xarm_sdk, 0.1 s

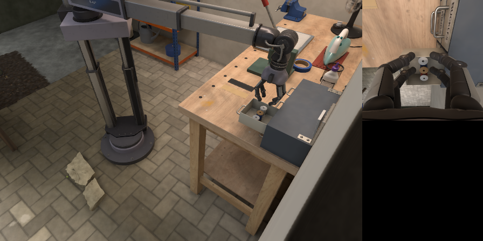R 700 812 158, 5 -5 -100, 71 71 0, 29, tips 18 -23 147, 18 23 147, -18 23 146, -18 -23 146. Camera 1432 405 820, -70 4 -71, 9 100 -3
arm.set_servo_cartesian([700.1, 811.5, 157.5, -179.9, 4.3, 134.8])
arm.set_gripper_position(198)
arm.move_thumb(18.4, -22.7, 146.9)
arm.move_index(18.4, 22.7, 146.8)
arm.move_middle(-18.4, 23.0, 146.2)
arm.move_ring(-18.4, -23.2, 146.4)

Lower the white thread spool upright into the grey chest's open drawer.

arm.set_servo_cartesian([686.3, 784.4, 157.5, -179.9, 4.3, 134.9])
arm.set_gripper_position(271)
arm.move_thumb(18.4, -29.7, 146.9)
arm.move_index(18.4, 29.7, 146.8)
arm.move_middle(-18.4, 30.0, 146.2)
arm.move_ring(-18.4, -30.2, 146.4)
